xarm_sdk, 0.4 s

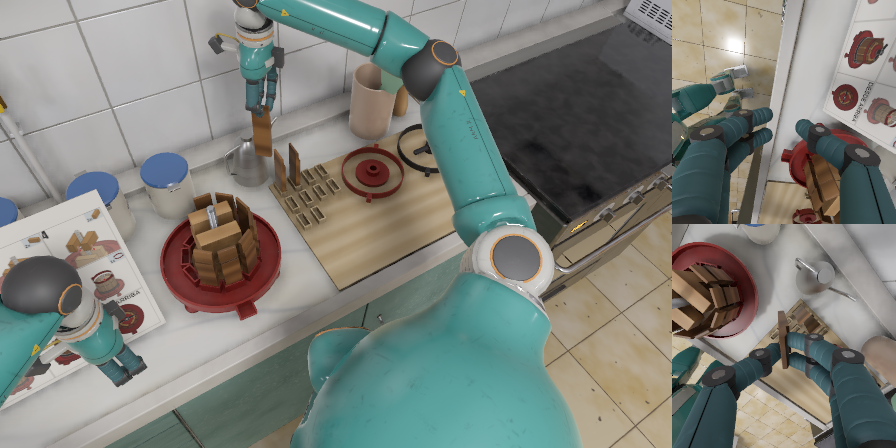R 554 -286 309, 2 -1 -100, 45 -89 2, 2, tips 0 -9 145, 12 9 146, -12 10 146. L 399 166 222, 2 -8 -100, 98 -19 4, 22, tips 0 20 145, 12 -19 147, -12 -19 146. Base. Camera 27 196 924, 33 -48 -81, -77 -63 6
right.set_servo_cartesian([553.8, -285.7, 309.0, 179.0, -0.6, 26.9])
right.set_gripper_position(12)
right.move_thumb(0.0, -9.0, 144.8)
right.move_index(11.5, 9.4, 146.4)
right.move_middle(-11.5, 10.4, 146.1)
left.set_servo_cartesian([399.5, 166.3, 221.9, 177.8, 4.5, 79.0])
left.set_gripper_position(149)
left.move_thumb(0.0, 20.2, 145.3)
left.move_index(11.5, -19.0, 146.5)
left.move_middle(-11.5, -18.9, 146.4)
base.move(0.0, 0.0, 0.0)

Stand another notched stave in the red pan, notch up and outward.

right.set_servo_cartesian([565.6, -204.5, 320.9, 179.0, -1.1, 58.2])
right.set_gripper_position(0)
right.move_thumb(0.0, 15.0, 130.8)
right.move_index(11.5, -11.0, 135.9)
right.move_middle(-11.5, -8.9, 136.7)
left.set_servo_cartesian([399.5, 166.4, 221.7, 177.8, 4.6, 79.0])
left.set_gripper_position(151)
left.move_thumb(0.0, 20.3, 145.4)
left.move_index(11.5, -19.4, 146.6)
left.move_middle(-11.5, -19.3, 146.5)
